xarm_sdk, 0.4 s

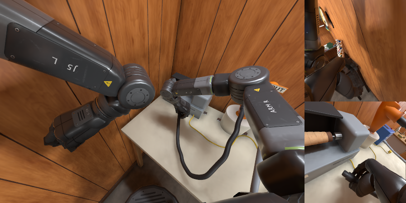R 497 -259 891, 13 3 -99, -37 -92 -8, 19, tips 17 29 124, 21 63 127, 3 62 125, -13 58 122, -27 55 110. L 260 161 1175, 15 38 -91, 41 -86 -30, 50, tips 15 -14 124, 24 -79 125, 6 -80 125, -10 -40 66, -22 -39 60. Base. Head -9 46. Camera 73 -15 1464, 68 -11 -72, -16 -99 0
right.set_servo_cartesian([496.7, -258.8, 890.5, -175.5, -6.3, -22.5])
right.set_gripper_position(167)
right.move_thumb(16.6, 28.7, 124.0)
right.move_index(21.5, 63.3, 126.5)
right.move_middle(2.9, 61.8, 125.5)
right.move_ring(-12.7, 57.9, 121.5)
right.move_little(-27.3, 54.9, 109.5)
left.set_servo_cartesian([260.2, 161.0, 1175.0, -162.0, -16.8, 19.9])
left.set_gripper_position(442)
left.move_thumb(15.1, -14.5, 123.9)
left.move_index(24.0, -79.0, 125.1)
left.move_middle(6.0, -79.7, 125.5)
left.move_ring(-9.8, -40.5, 65.6)
left.move_little(-21.6, -39.3, 59.6)
base.move(0.0, 0.0, 0.0)
head.move(-9.1, 45.9)

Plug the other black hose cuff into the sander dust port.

right.set_servo_cartesian([555.0, -179.7, 902.0, -162.7, -7.8, -35.0])
right.set_gripper_position(38)
right.move_thumb(22.7, 80.9, 92.7)
right.move_index(18.8, 28.8, 109.4)
right.move_middle(4.5, 44.8, 117.3)
right.move_ring(-11.8, 50.4, 118.3)
right.move_little(-27.3, 54.8, 109.5)
left.set_servo_cartesian([260.3, 162.1, 1174.8, -162.0, -16.8, 19.9])
left.set_gripper_position(445)
left.move_thumb(15.0, -14.7, 123.9)
left.move_index(23.9, -78.6, 124.9)
left.move_middle(6.8, -80.3, 124.9)
left.move_ring(-9.8, -40.6, 65.3)
left.move_little(-21.4, -39.1, 59.1)
